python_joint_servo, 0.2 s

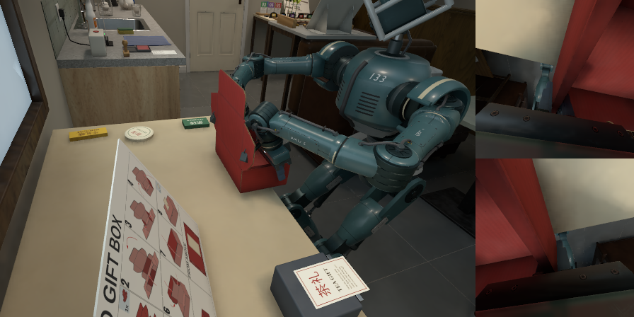R joints 82 29 -85 87 100 -101 59, 433 -115 822, -34 0 -94, 1 -100 -1, 9. L joints 83 28 -84 87 104 -103 62, 425 109 841, -38 -1 -93, 1 -100 1, 10. Torso joints 279. Base. Camera 819 694 1334, -34 -77 -54, -93 35 8
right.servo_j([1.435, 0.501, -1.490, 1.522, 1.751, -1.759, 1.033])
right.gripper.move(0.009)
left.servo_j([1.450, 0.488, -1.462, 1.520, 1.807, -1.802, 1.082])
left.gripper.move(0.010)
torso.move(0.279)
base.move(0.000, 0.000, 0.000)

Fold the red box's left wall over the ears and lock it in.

right.servo_j([1.423, 0.491, -1.490, 1.488, 1.777, -1.772, 1.013])
right.gripper.move(0.000)
left.servo_j([1.456, 0.479, -1.464, 1.517, 1.807, -1.809, 1.091])
left.gripper.move(0.006)
